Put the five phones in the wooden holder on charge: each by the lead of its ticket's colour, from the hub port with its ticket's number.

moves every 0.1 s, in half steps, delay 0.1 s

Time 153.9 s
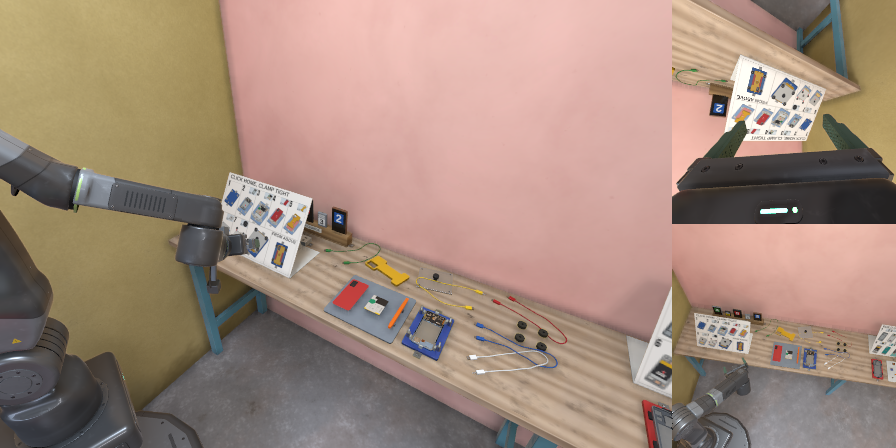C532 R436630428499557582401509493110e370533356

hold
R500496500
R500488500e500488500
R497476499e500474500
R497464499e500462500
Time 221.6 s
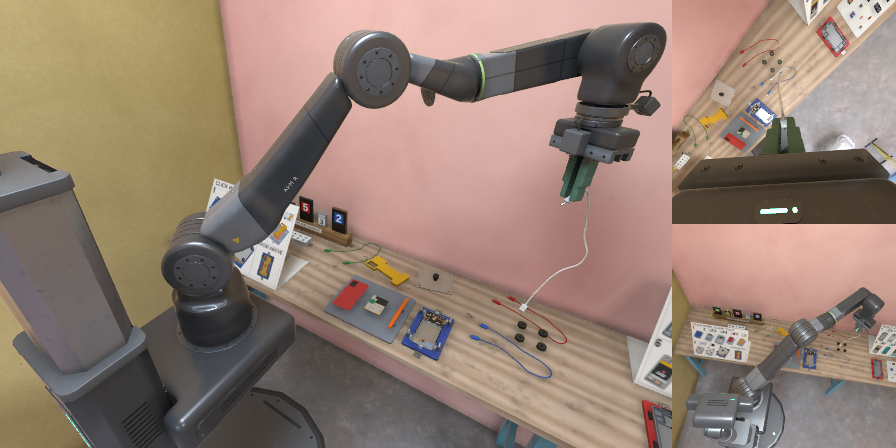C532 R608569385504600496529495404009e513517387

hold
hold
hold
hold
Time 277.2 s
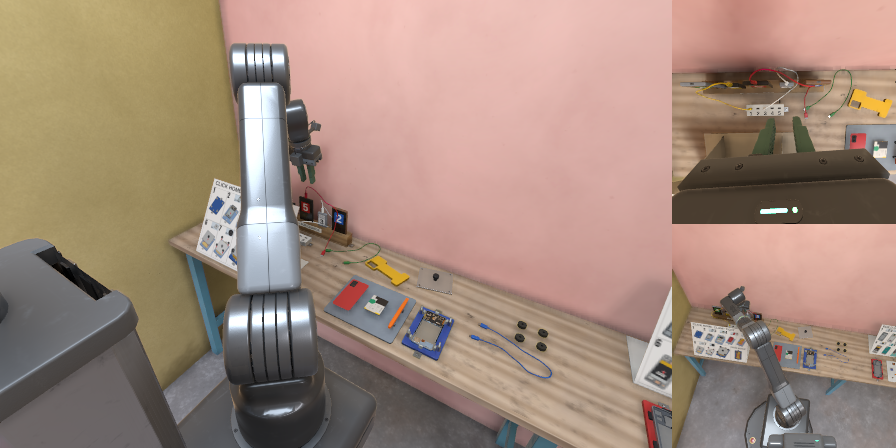C532 R481617503512597520589499454025e468523407

R580514424488492503500
R580518424488492503500
R580520422488492503500
R580520422488492503500
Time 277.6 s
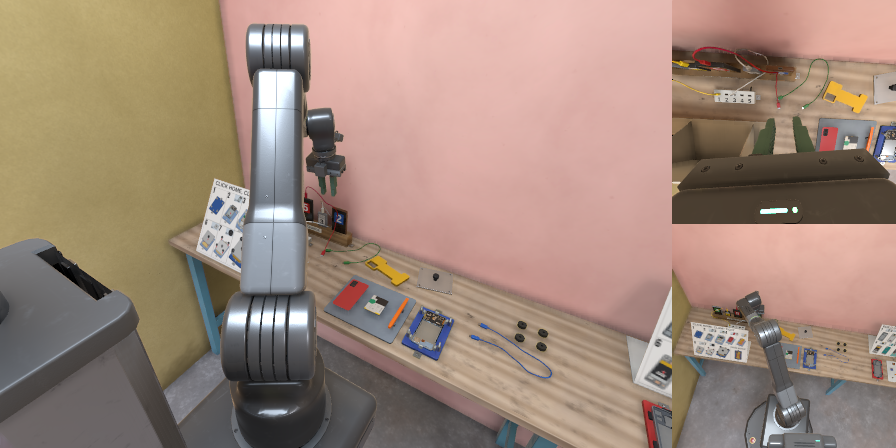C532 R498621486509599513592497460025e478516401

R580518424490492502500
R580518424490494502500
R580520422490494502500
R578520423491492504500
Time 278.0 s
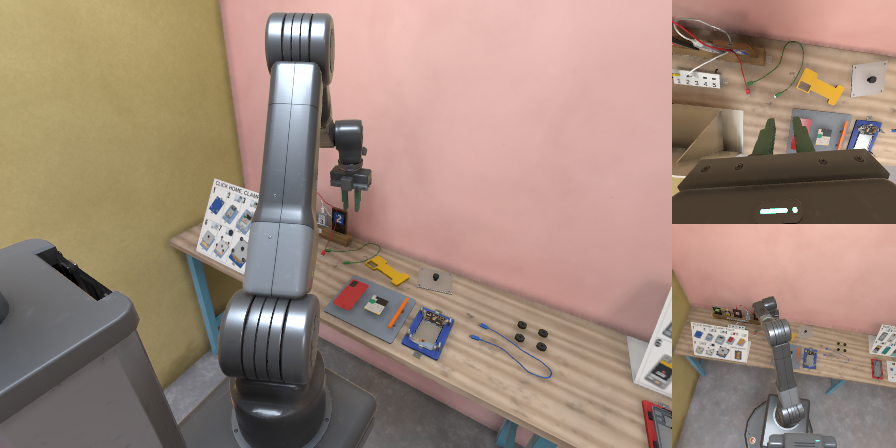C532 R516625470506600505594496466025e487512396

R578518423491492504500
R580518424490492502500
R580518424490492502500
R578518423492492501500
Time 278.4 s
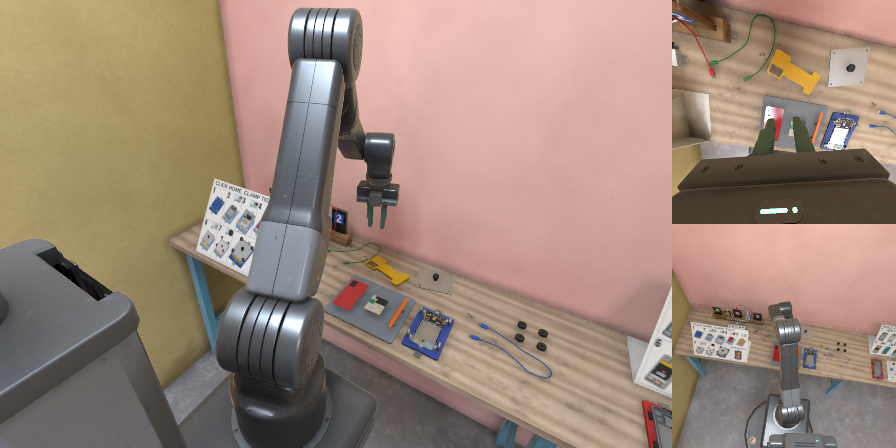C532 R534630453503600499596497472025e497510393

R578516423492492501500
R579516425492492501500
R580518424491490504500
R580518422491490504500
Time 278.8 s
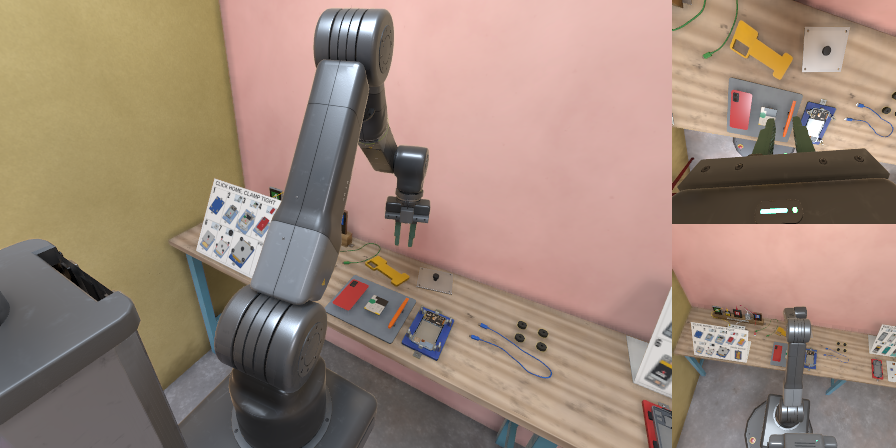C532 R553634434501600492598498480025e510511389

R578518423492492501500
R579518425492492501500
R577516425493492503500
R574516429494492502500
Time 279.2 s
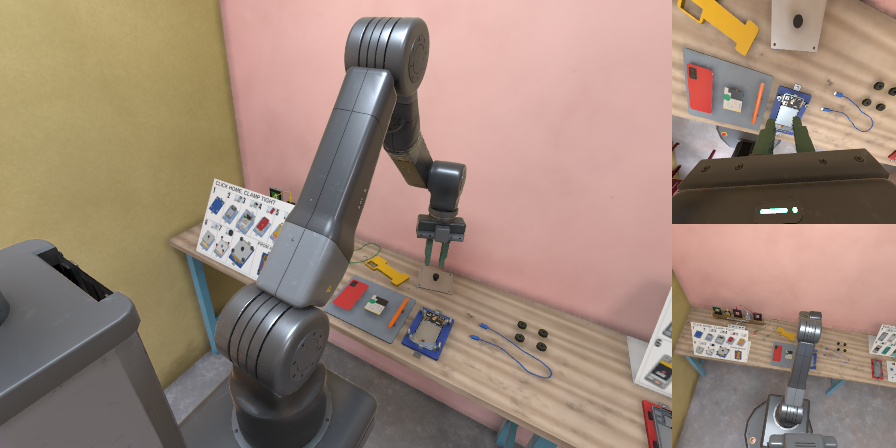C532 R569638420499599487599499485025e519513386

R567514434494492501500
R550510450496494500500
R530506469
R513502486497498499500
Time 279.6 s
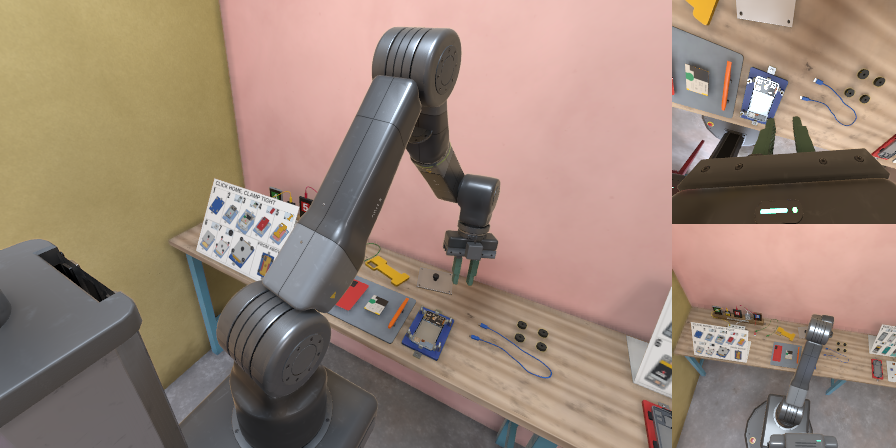C532 R582641407498599484600500490025e529516383

R502500495
hold
hold
hold
hold
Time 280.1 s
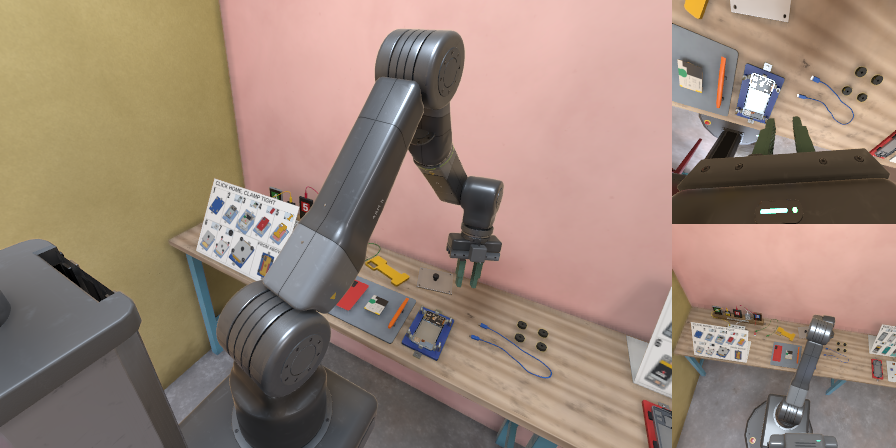C532 R583642406499598483600500491025e531516382

hold
R496500502
hold
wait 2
B500502500
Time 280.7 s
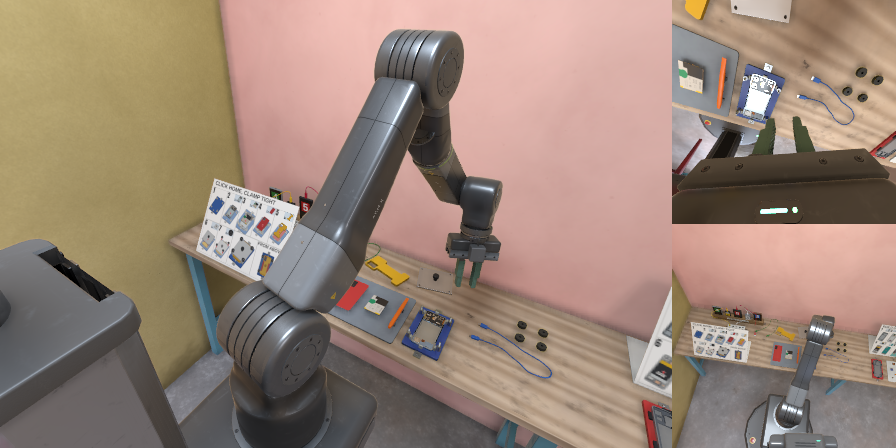C532 R583642407499598483600500491025e530516383

B501508500
B503516500
B504525500
B505533500
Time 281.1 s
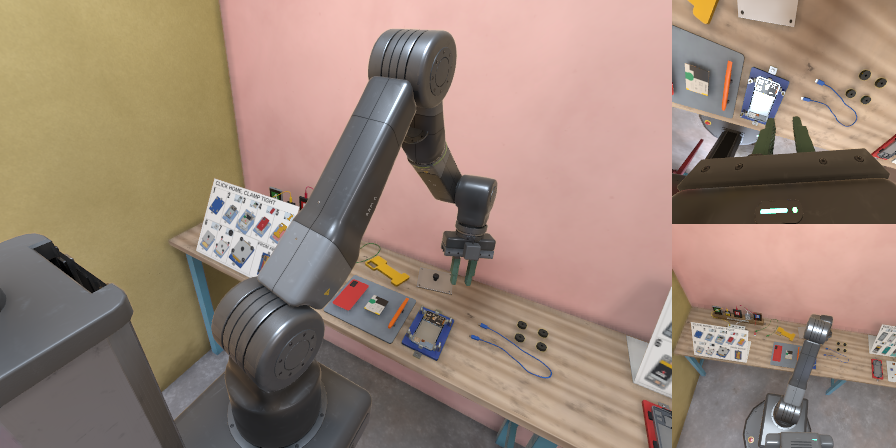C532 R579642410499598483600500491025e528516385

B506541500
B507547500
B508553500
B509558500
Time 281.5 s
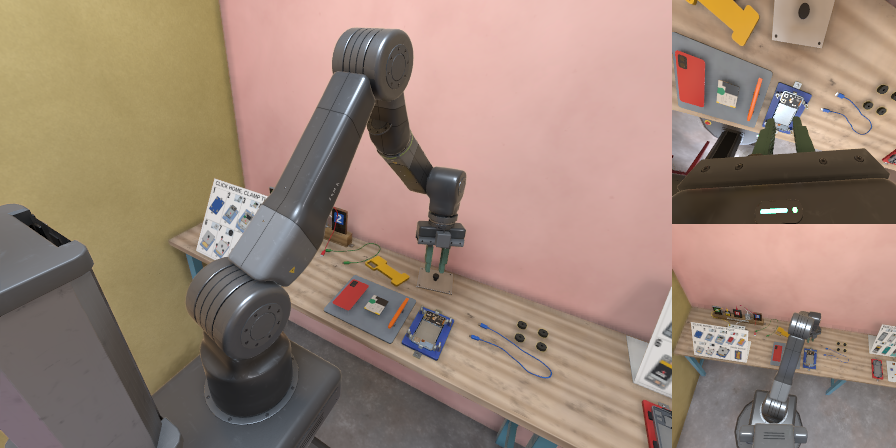C532 R565642422499598483600500491025e515516396

B510562500
B510565500
B510567500
B511568500
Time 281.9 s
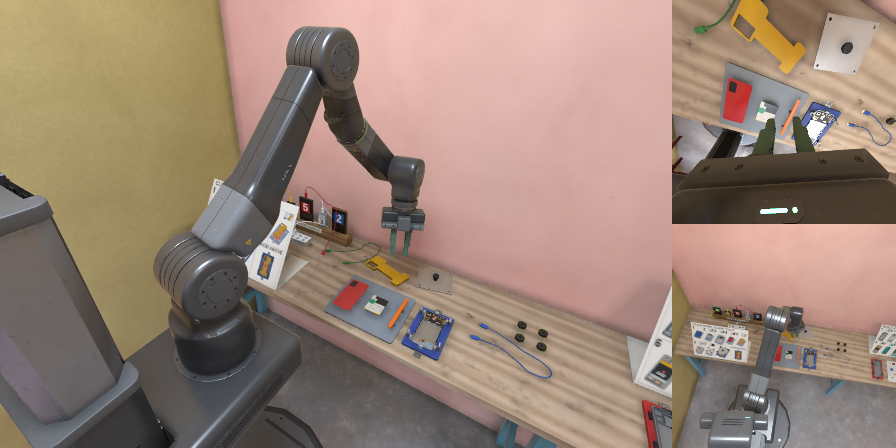C532 R544642441499598483600500491025e494517414

B511568500
B510567500
B510565500
B510561500
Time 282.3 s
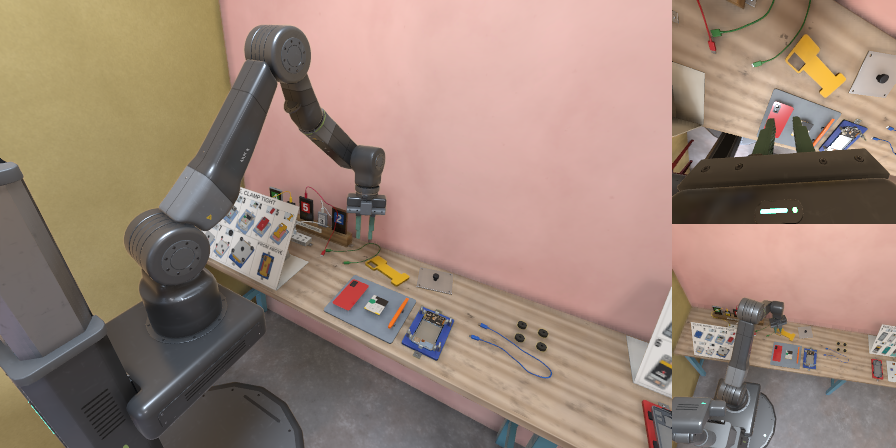C532 R518642463499598483600500491025e466516439

B509557500
B508552500
B507547500
B506540500
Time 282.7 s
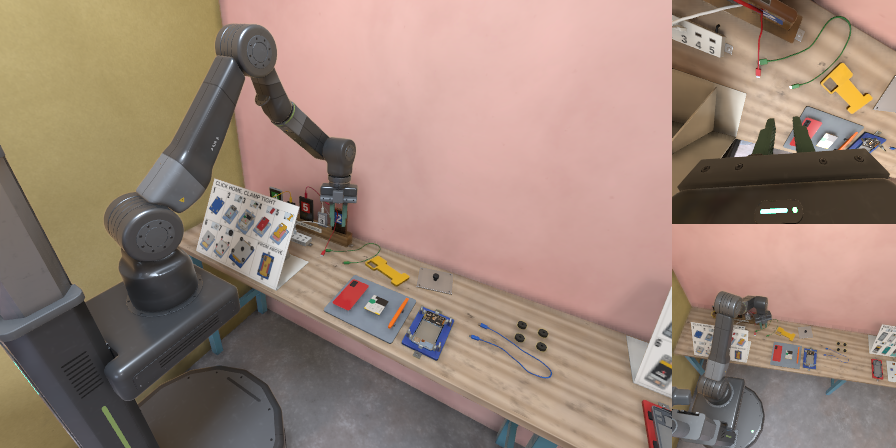C532 R502642477499598483600500491025e452516451

B505532500
B504524500
B502516500
B501507500
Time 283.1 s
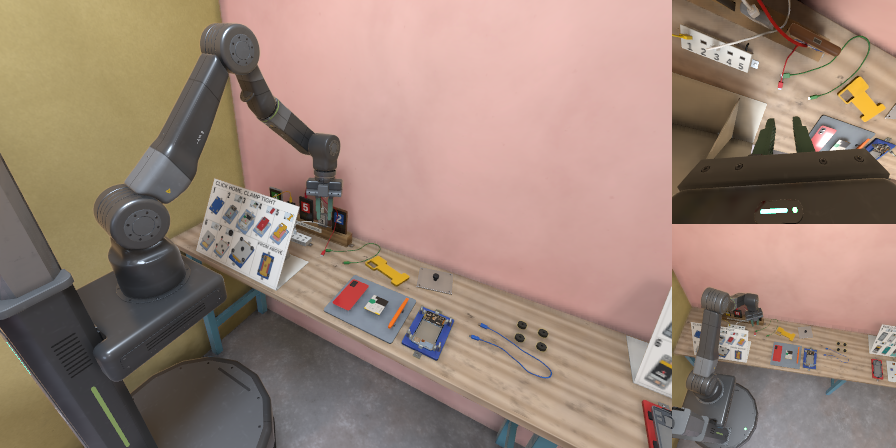C532 R492642486499598482600499491025e440516461

hold
hold
hold
hold
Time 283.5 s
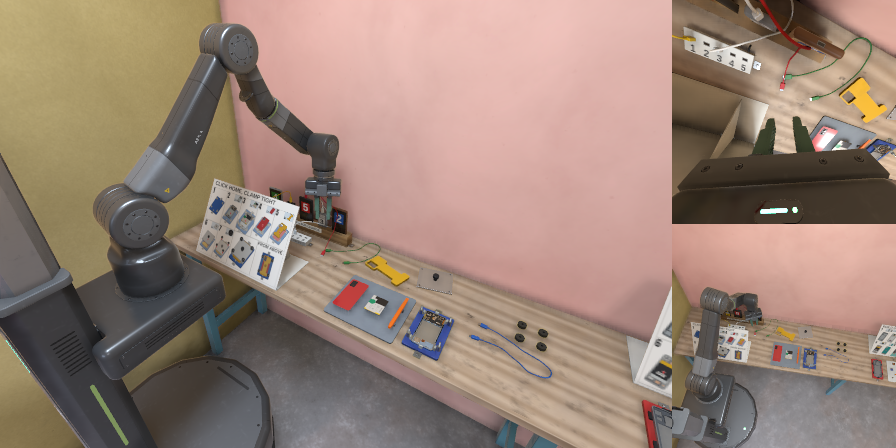C532 R491642486499598483600500491025e439516462

R497512499
R498528501
R500552500
R500572500
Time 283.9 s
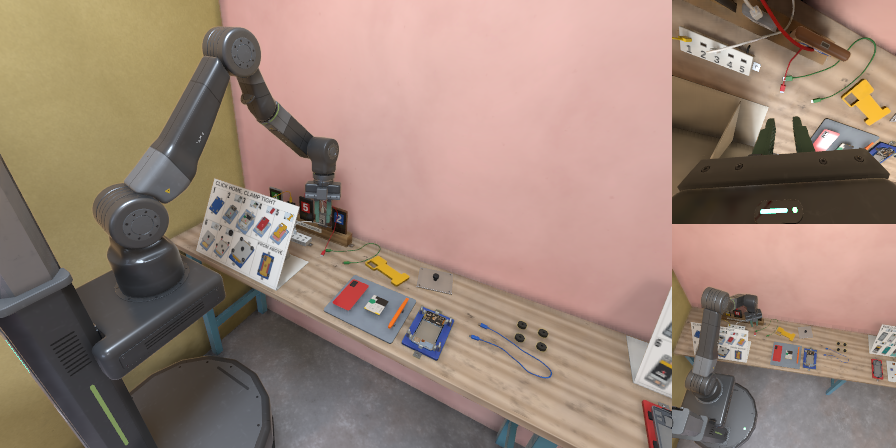C532 R491646487499598483600500491025e440518464

R500580500
R498576501
R498558501
R498536501
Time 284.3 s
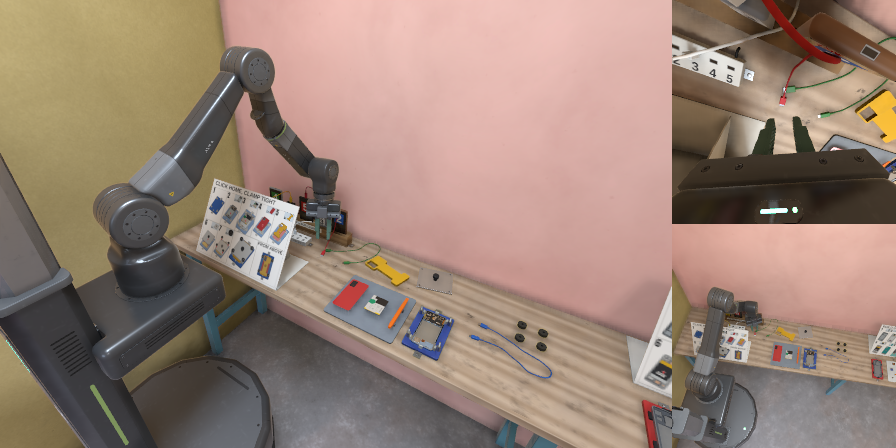C532 R491663487499598482600500491025e446528470

R499514498
R499504498
hold
hold
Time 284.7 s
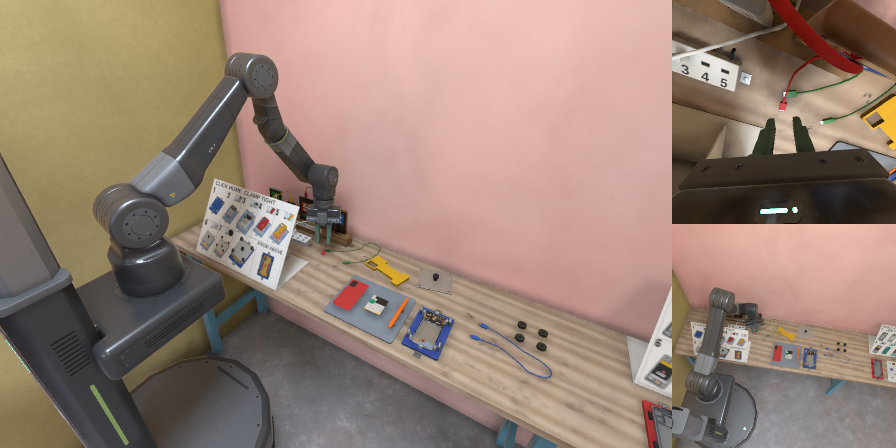C532 R492667487499598483600500491025e448532472

R497500499498504501500
R497506499494510502500
R497514499488518503500
R497518499484526503500
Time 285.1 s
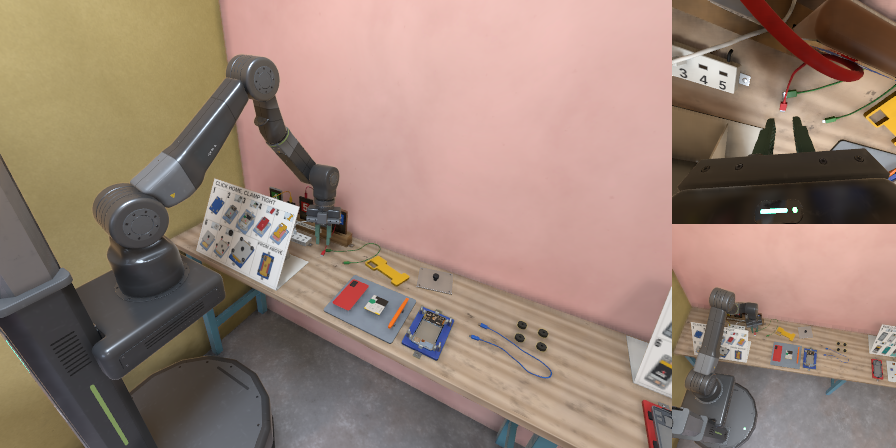C532 R491668487496597478599501483025e449535474

R497524497484526503500
R497526497488522503500
R497526499493514503500
R497526499496506502500
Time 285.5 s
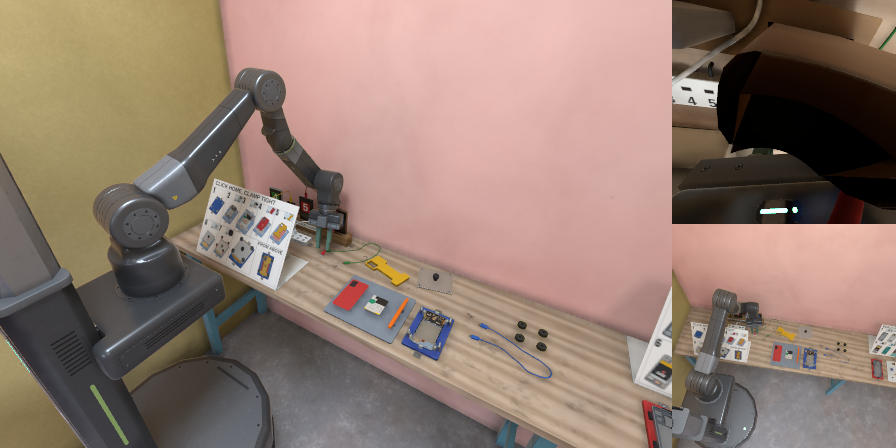C532 R491674487490595471595500468025e451541477

R499520498
R499512498
hold
R497500499
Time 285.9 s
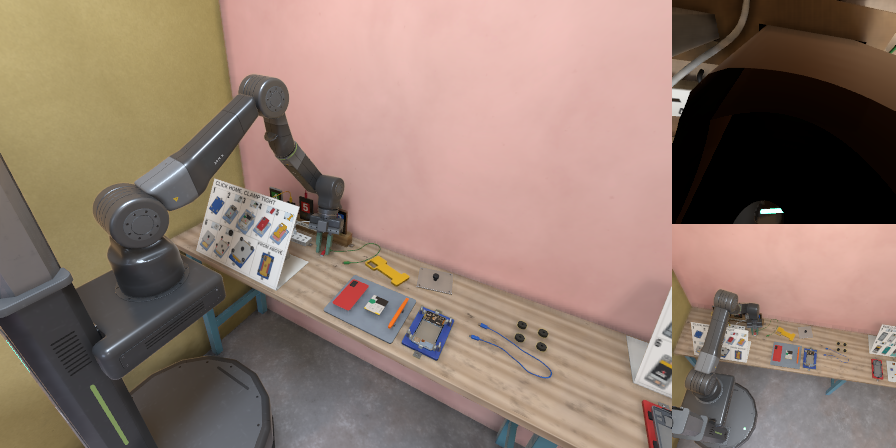C532 R491678486489595470594500467025e453545479

R497498499500500500497
R497498499500500500496
hold
hold
R499498498500500500497
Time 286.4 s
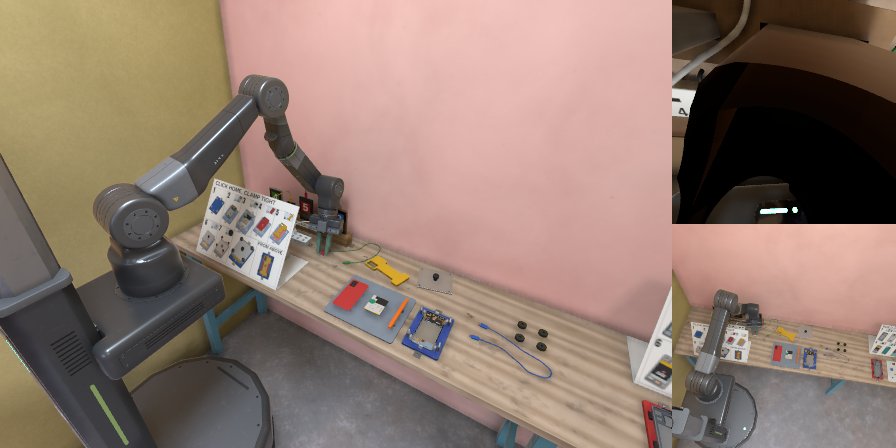C532 R491678486489595470594501467021e453545479

hold
R500498500500500500497
hold
R497500499500500500497
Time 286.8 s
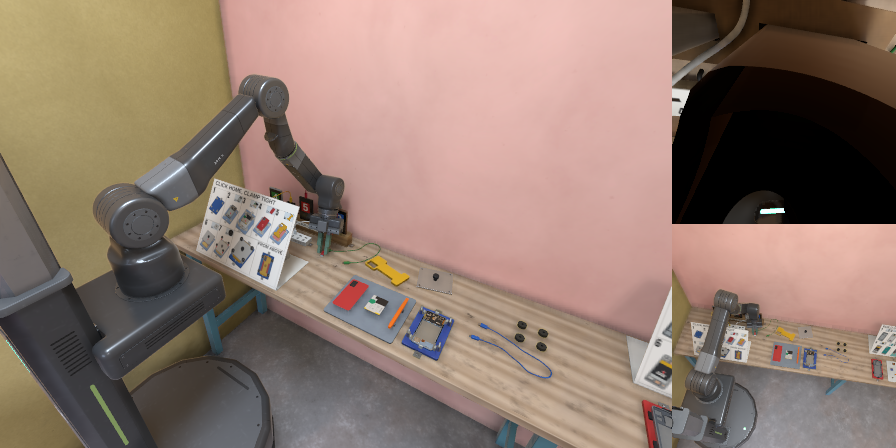C532 R491677486489595470594501467014e453545479

hold
R499500498500500500497
hold
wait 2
R497484499505502496500
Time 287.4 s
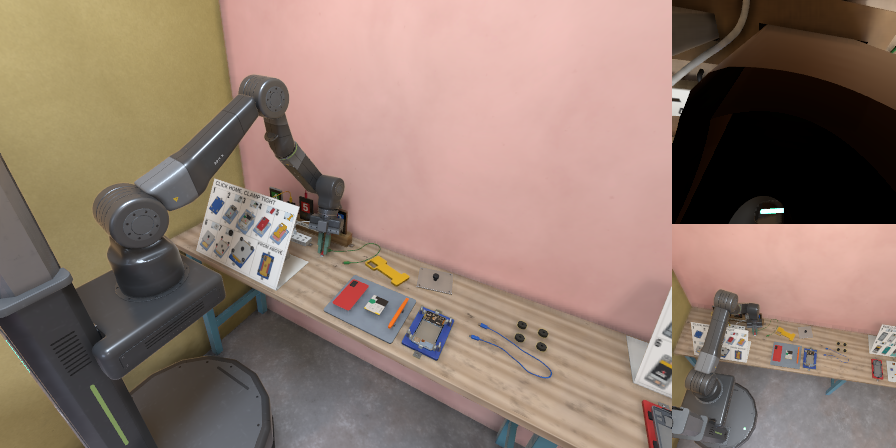C532 R491677486489595470594501467011e453545479

R496466500508504492500
R491444510513508490500
R481432528519512488500
R464438548522514486500
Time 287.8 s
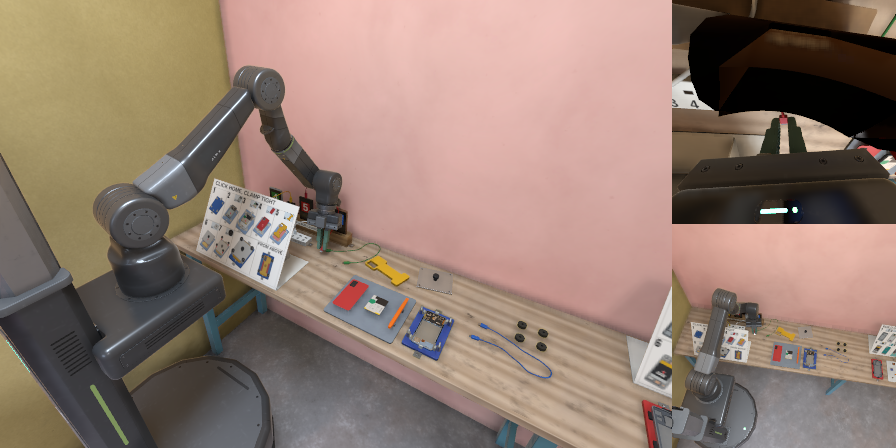C532 R490669488493597477593498462011e447533474

R449456563523512488500
R442480567526512489500
R442504558528512490500
R454524535530512489500
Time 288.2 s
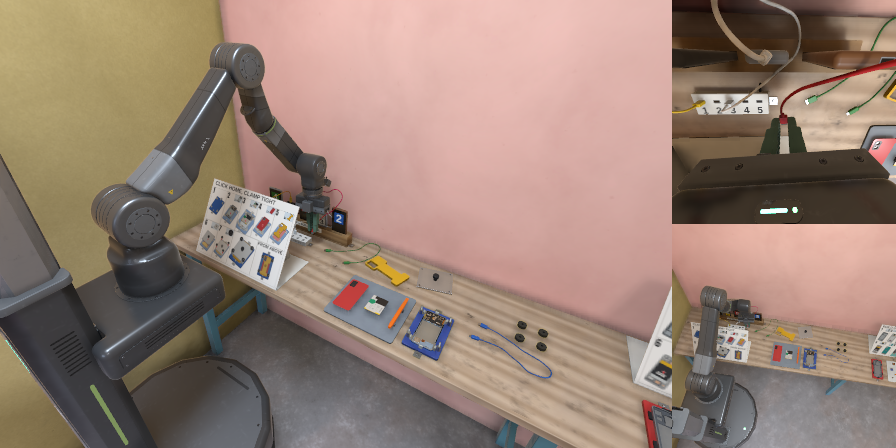C532 R480661500500600493589497454011e438526474

R471534515528510490500
R488530507520506491500
R503522512513504494500
R514512522
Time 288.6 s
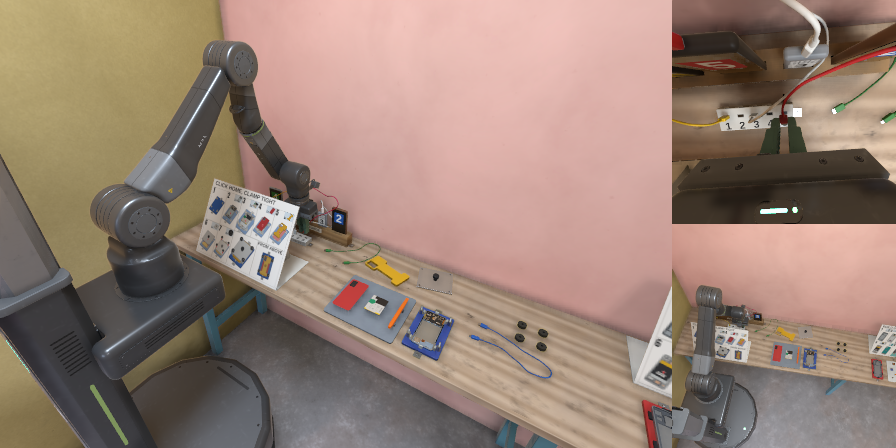C532 R474667505508599512585500447011e435526477

R519504529
R516500526
R510498518
R505498507
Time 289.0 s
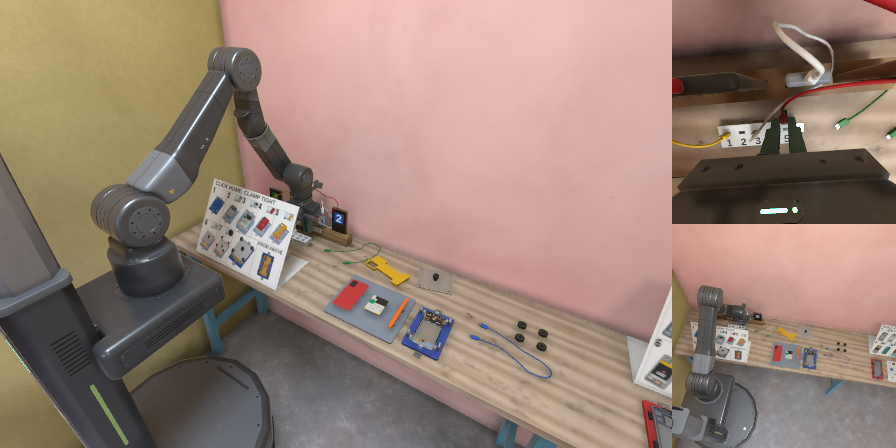C532 R477669511509598515585500447011e436529479

hold
hold
hold
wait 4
R502502499
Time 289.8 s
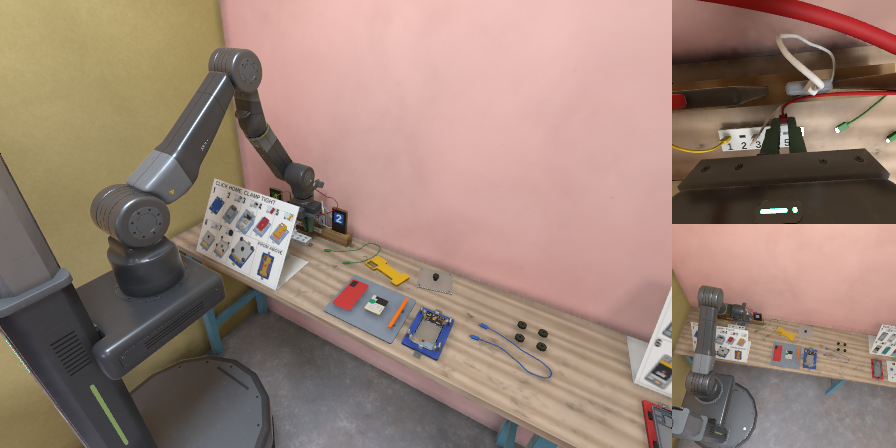C532 R478669512509598515585500447011e437530479

R502508499
R502514499
R499518498
R499516498
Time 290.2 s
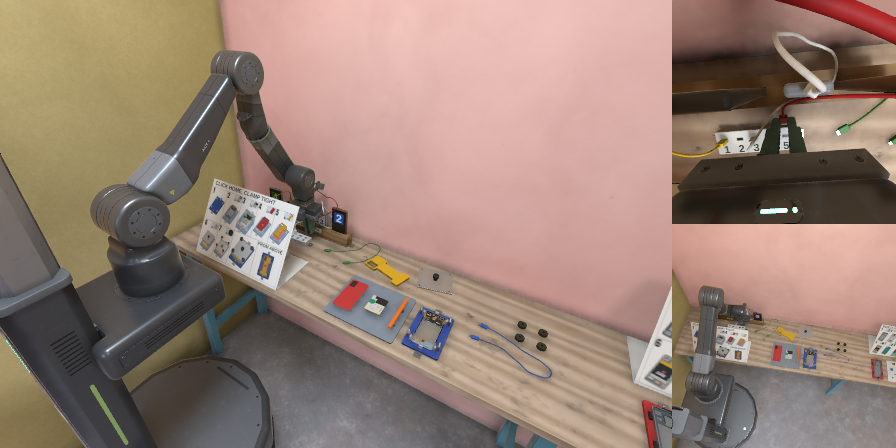C532 R478672512509598515585500447011e437531480

R498510496
R497502493
R493498490
R491494489
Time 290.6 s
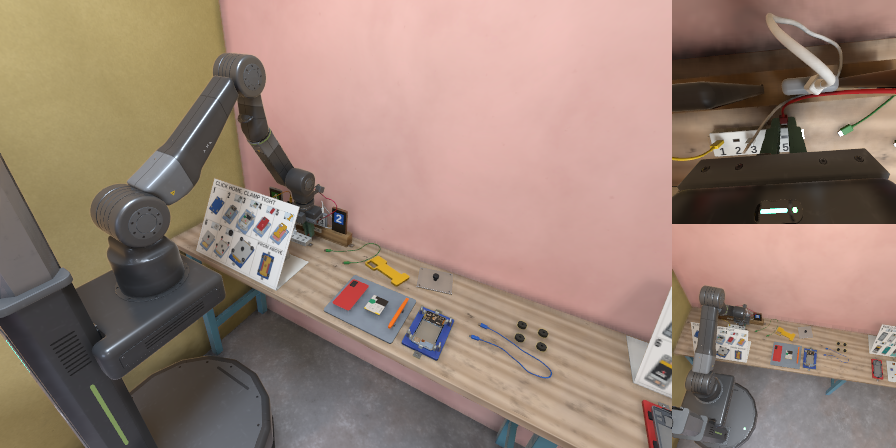C532 R478674511509598515585500447011e438533481

R490492487
R488494481
R487496480
R488498483
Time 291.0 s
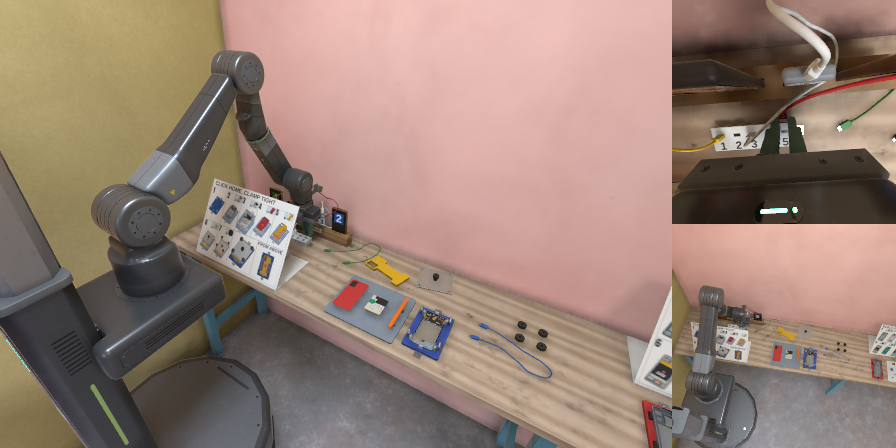C532 R477672509510598516585500447011e437530479

R491500484496500502500
hold
hold
hold
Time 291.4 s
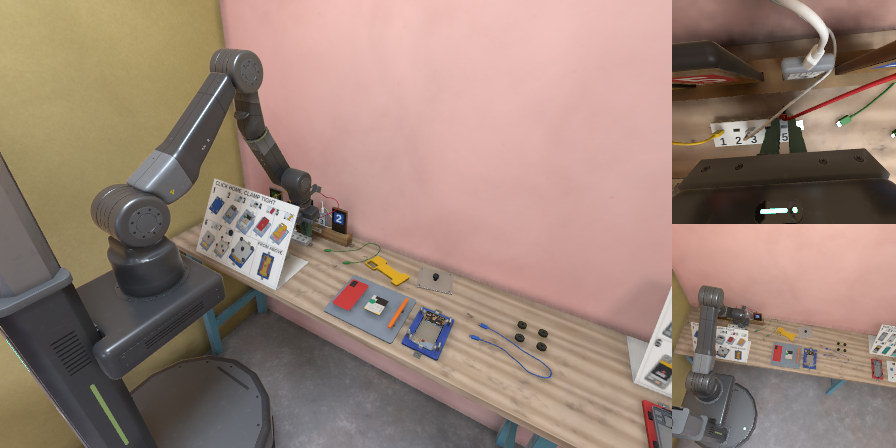C532 R476672508510598516585500447011e437530479

R496500495496500502495
R498498496
R498494496
R498488496
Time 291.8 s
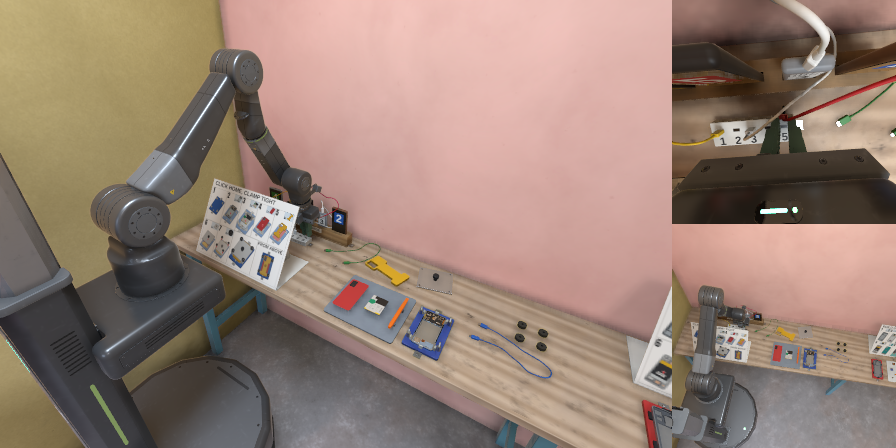C532 R476672508510598515585500447010e437530479

R493488490500500500500
R488490483
R489494485
R491496489
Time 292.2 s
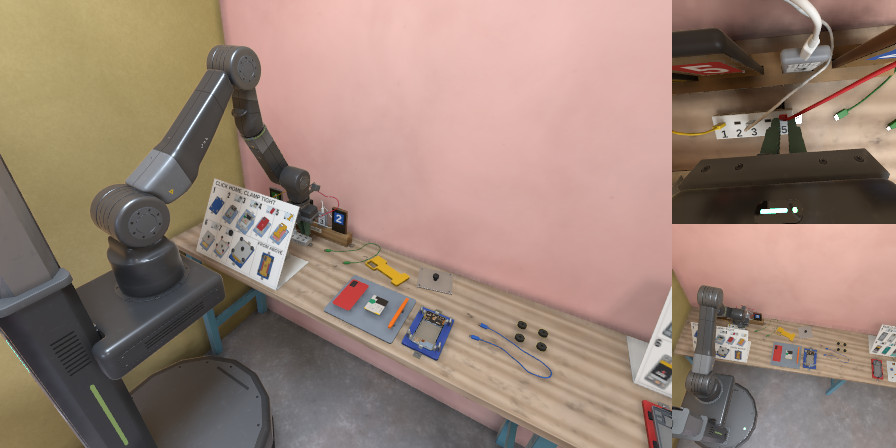C532 R475670506510598515585500447010e436528478

hold
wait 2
R499500498
hold
R499502498
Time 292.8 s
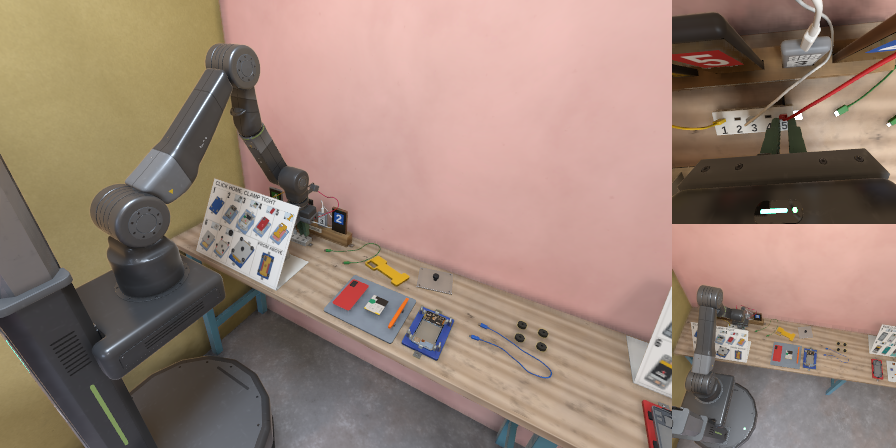C532 R474670505510598515585500447010e436527477

R497504499
R497508499
R499510498500502500500
R500514500
